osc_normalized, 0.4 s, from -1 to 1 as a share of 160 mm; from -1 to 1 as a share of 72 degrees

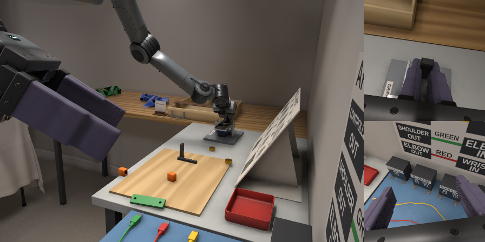R 374 -435 1178, 79 27 -55, 38 -92 9, 94. L 426 639 911, 15 77 -63, 98 -20 0, 15. Base. Camera 506 -677 1263, -22 94 -28, 97 23 3

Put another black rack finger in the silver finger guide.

[0.000, 0.000, 0.000, 0.000, 0.000, 0.000, -1.00, -0.002, -0.010, 0.033, 0.000, 0.000, 0.000, 0.39, 0.000, 0.000, 0.000]
